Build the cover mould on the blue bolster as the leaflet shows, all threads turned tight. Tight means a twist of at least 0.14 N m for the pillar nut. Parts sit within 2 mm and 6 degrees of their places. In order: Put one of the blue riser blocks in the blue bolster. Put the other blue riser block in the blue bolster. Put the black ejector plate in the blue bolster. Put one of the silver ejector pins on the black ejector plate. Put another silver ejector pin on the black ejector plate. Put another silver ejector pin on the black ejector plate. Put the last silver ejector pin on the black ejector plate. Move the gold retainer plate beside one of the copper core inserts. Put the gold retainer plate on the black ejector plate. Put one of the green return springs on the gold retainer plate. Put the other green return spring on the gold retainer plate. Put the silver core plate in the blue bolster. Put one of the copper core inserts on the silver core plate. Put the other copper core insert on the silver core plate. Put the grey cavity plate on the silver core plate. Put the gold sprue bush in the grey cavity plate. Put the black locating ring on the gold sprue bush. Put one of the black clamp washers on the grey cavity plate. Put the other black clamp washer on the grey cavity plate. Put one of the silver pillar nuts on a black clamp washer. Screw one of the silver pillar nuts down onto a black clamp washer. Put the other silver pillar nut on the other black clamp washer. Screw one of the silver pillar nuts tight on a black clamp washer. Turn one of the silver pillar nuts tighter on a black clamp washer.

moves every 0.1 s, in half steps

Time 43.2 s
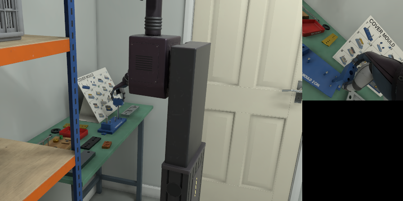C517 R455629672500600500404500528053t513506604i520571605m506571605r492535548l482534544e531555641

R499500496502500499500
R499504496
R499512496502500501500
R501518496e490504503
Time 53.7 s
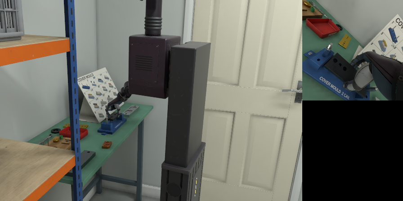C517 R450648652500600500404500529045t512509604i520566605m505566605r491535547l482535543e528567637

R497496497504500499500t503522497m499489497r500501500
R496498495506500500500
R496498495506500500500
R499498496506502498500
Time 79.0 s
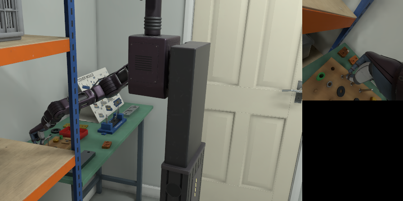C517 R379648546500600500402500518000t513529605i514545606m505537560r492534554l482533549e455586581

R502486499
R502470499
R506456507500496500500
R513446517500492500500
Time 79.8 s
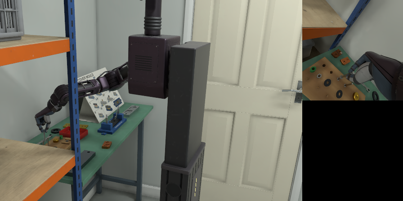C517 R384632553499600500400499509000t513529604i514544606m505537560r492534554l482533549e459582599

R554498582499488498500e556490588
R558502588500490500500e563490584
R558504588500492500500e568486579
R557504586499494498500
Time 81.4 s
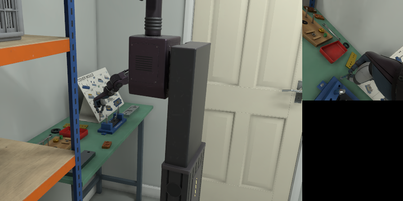C517 R435634632500600500402500521000t513529604i514544606m505537560r492534554l482533549e517562641

R555514586500526500500
R554522582500528500500
R548530574502528499500
R540532561502528499500
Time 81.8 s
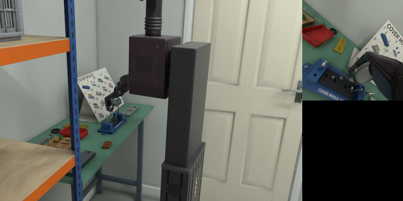C517 R447639651500600500408500540000t513529604i514544606m505537560r492534554l482533549e525559641

R528526542500524500500
R515520523500516500500
R507510509502508499500
R502502501
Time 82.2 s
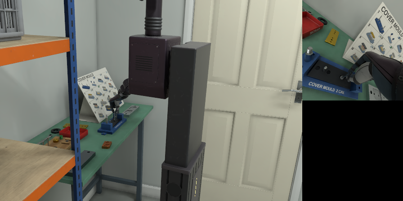C517 R451644657500600500414500552000t513529604i514544606m505537560r492534554l482533549e526561640

hold
hold
hold
hold
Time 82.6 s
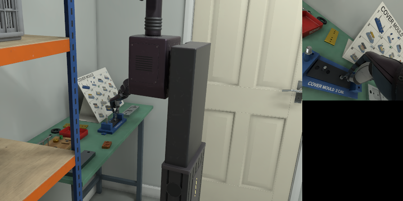C517 R451644657500600500414500552000t513529604i514544606m505537560r492534554l482533549e526561640

R497498497
hold
hold
hold
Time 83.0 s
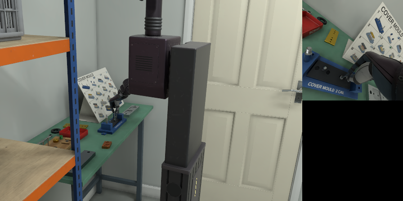C517 R451644657500600500414500552000t513529604i514544606m505537560r492534554l482533549e526561640

R498502494502500501500
R496502493506500500500
R497502497
R499504498
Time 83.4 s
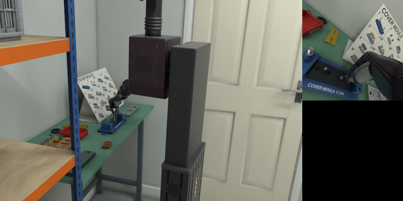C517 R450644657500600503414498552000t513529604i514544606m505537560r492534554l482533549e525562640

R500504500
R500502500
R500502500
R499504498
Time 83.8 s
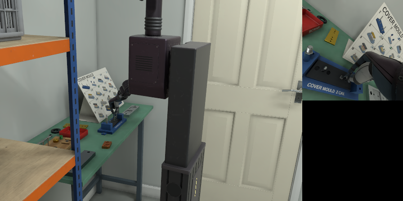C517 R450645657500600503414498552000t513529604i514544606m505537560r492534554l482533549e525562640

R499502498
hold
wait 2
R499500498i500498499
Rt500501500i500499500
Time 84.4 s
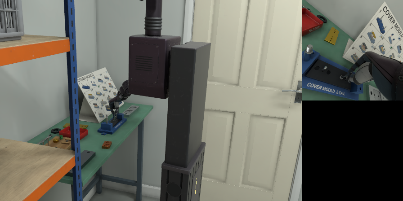C517 R450646657500600503414498552000t513529604i514544606m505537560r492534554l482533549e525563640

Rt500499500i500501500
Rt500497500i500503500
Rt500494500i500505500
Rt500493500i499513499m500500501r500500501l500500501
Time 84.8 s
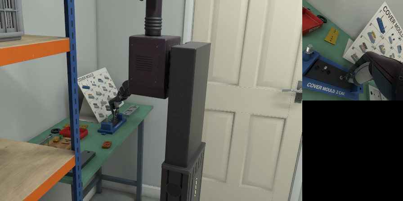C517 R450646657500600503414498552003t513525605i514544606m505537560r492534554l482533549e525563640

Rt500497500i499511499
Rt500501500m500500502r500500501
Ri499502500r500500501
Rl500500501
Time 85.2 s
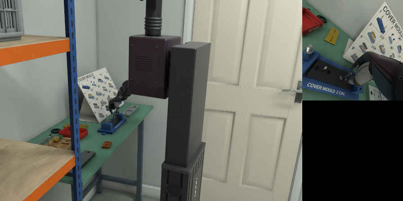C517 R450646657500600503414498552010t513524605i513555605m505537562r492534555l482533550e525563640

hold
hold
R499486498
R498472494
R485472477500496500500e497484505
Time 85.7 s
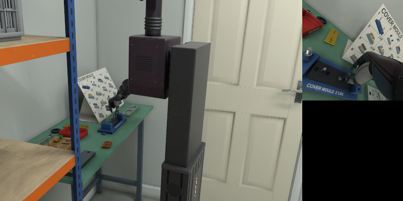C517 R450644657500600503414498552009t513524605i513555606m505537562r492534555l482533550e526561640

R471478454500492500500
R456480433500488500500
R449478421500486500500
R443480416500486500500
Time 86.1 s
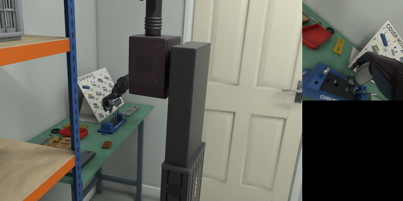C517 R441638644499600503410498544009t513524605i513555606m505537562r492534555l482533550e522562640

R443484414499486498500
R443492414498484499500
R441498415498484501500e445528489
R442500410500486500500e439530484
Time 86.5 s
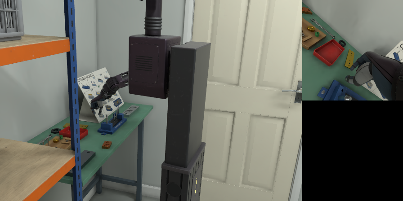C517 R429636626500600502406499534009t513524605i513555606m505537562r492534555l482533550e511569638

R442500410500486500500e438532478
R442500412498484501500e437530474
R442502412498484501500e436528470
R443502414500486500500
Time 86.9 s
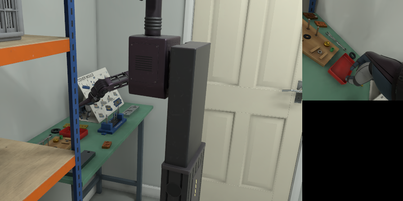C517 R416637607500600501403499523009t513524605i513555606m505537562r492534555l482533550e496575632

R442502412500486500500
R442500412500484500500
R444500412500484500500
R444502412498486501500e432510451
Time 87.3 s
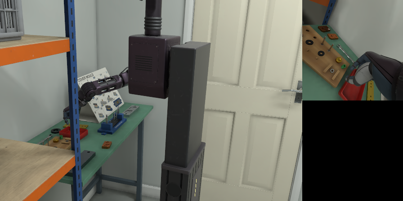C517 R403637588500600501401500511009t513524605i513555606m505537562r492534555l482533550e481581622

R443502414498486501500
R442500412500484500500
R444500412500484500500
R448500419499486502500
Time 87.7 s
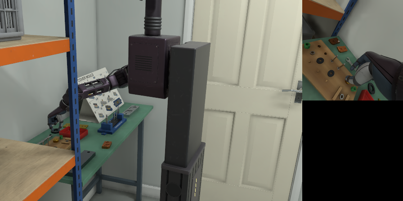C517 R390638569501600500400501500009t513524605i513555606m505537562r492534555l482533550e466582609

R453500428499488502500
R463500444500490500500
R477498461500494500500
R488498479
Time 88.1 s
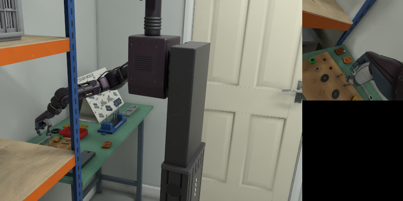C517 R381638557500600500400500492009t513524605i513555606m505537562r492534555l482533550e458582598

hold
hold
hold
hold
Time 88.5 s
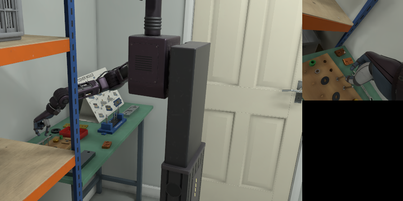C517 R381638556500600500400500492009t513524605i513555606m505537562r492534555l482533550e458582598

hold
hold
R504500499
hold
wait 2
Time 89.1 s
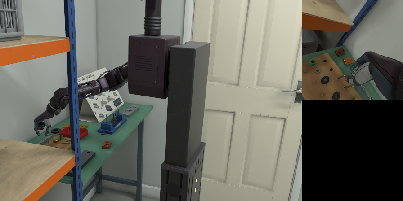C517 R381638556500600500400500492009t513524605i513555606m505537562r492534555l482533550e458582598

R499522498e498502494
R499544498
R499546498
R499538498
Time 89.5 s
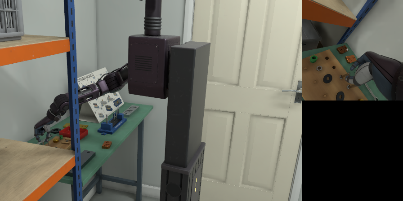C517 R381646556500600500400500492009t513524605i513555606m505537562r492534555l482533550e458584595

R501522498
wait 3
R500498500
hold
hold
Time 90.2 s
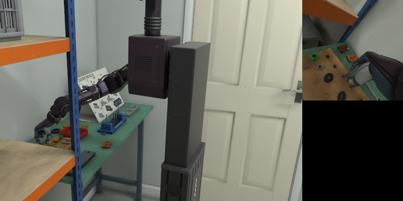C517 R381648556500600500400500492009t513524605i513555606m505537562r492534555l482533550e458585594

hold
Rt500505500i501494500
hold
Rt500505500i501494500
Rt500505500i500494500
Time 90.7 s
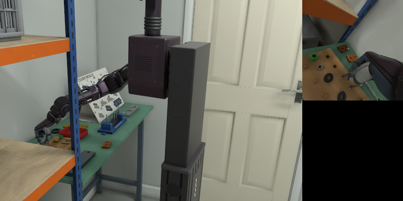C517 R381648556500600500400500492001t513529605i514549606m505537562r492534555l482533550e458585594

Rt500505500i500494500
Rt500505500i501494499
Rt500502499i501496499l500500499
Rm500500499r500500499
